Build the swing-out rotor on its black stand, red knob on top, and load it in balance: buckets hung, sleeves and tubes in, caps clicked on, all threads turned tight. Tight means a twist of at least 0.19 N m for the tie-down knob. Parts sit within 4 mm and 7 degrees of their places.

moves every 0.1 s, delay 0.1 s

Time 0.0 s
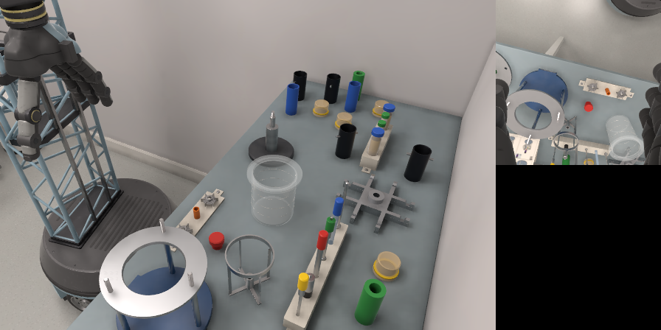C540 R417596398500600500527500596152t500408676i530590678m500590678r470590678e393420436

hold
Ri500503499r500503499
Ri500513494r500513494
Ri500520490r500520490
Ri500528482r500528482
Ri500522485r500522485
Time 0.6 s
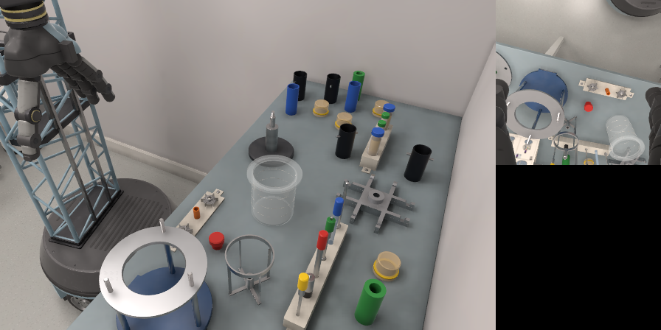C540 R417596398500600500527500596152t500408676i530605672m500590678r470605672e393420436

Ri500515489r500515489
Ri500508494r500508494
hold
hold
B504500496
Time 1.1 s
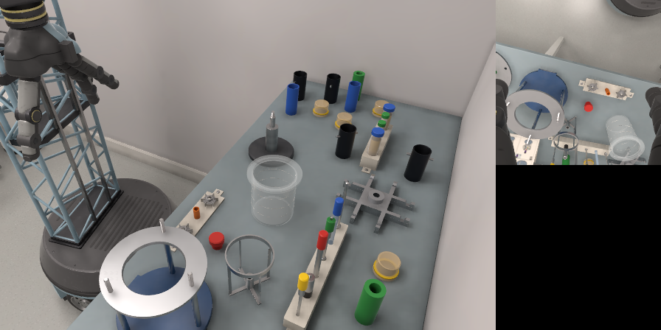C540 R417596398500600500527500596152t500407676i530624657m500590678r470624657e393420436

B516500487
B531499474
R502501498 B545498461
B555498453
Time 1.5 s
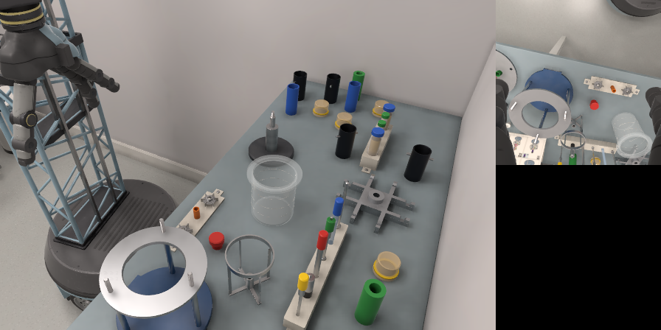C540 R418596392500600499532501595152t500407676i530625657m500590678r470625657e396420433

B561497450
B561497449
B556498453
B547498462
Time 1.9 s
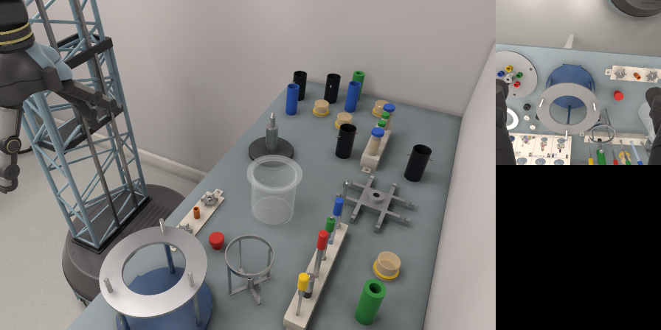C540 R421596373500600500546500589152t500407676i530625657m500590678r470625657e405420416

B534499470
B519499483
R500499502
hold
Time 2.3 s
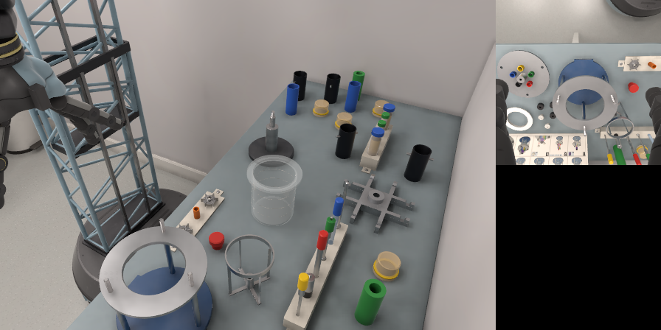C540 R421597367500600500551500586152t500407676i530625657m500590678r470625657e407420411

hold
hold
R502498500
R507488503500503500500t500504500m500496500
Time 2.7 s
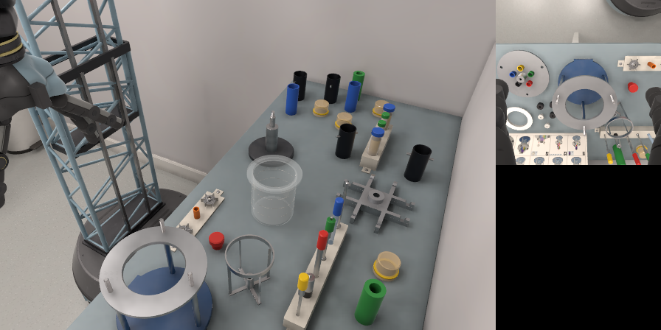C540 R421596367500600500551500586152t500407676i530625657m500590678r470625657e408420411

R517479507500507500500t500507500m500493500
R534482513500511500500t500510500m500490500
R548494518500513500500t500510499m500490499
R554505520500513500500t500510499m500490499
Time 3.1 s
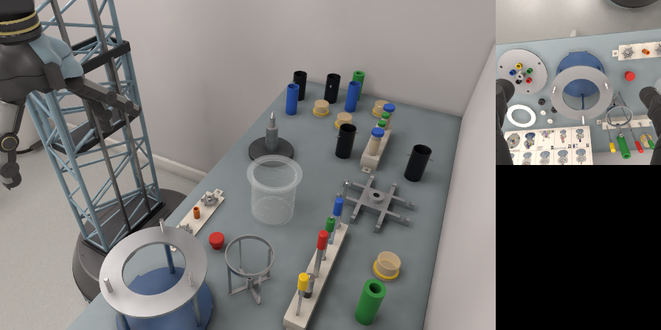C540 R434590372500600499562500578139t500417676i530625657m500579678r470625657e417415416

R555512520500513501500t500508500m500490500
R553515520500513500500t500507500m500490500
R553517520500513500500t500506500m500489500
R551520520500513500500t500507500m500488500
